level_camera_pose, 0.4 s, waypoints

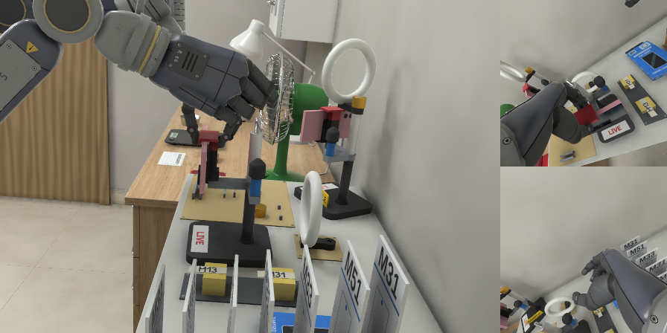R 15 126 596, 51 50 70, 81 0 -59, 23, tips 15 20 125, 15 73 126, 7 44 74, -10 40 66, -21 39 59. L -49 241 762, 2 100 -3, -99 1 -10, 26, tips 13 -25 124, 24 -65 125, 8 -66 124, -10 -43 56, -22 -41 51. Camera 453, 3 35 94, 100 -9 0
R504531399551550570581500441023t500500500i500500500m500500500r500500500l500500500 L488560440502600497401501490026t500500500i500500500m500500500r500500500l500500500

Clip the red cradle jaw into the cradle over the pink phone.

R504532399551550570581500441023l500500501 L488562440500600498400500490011t506456480i497522492m498518493r500501500l501501501
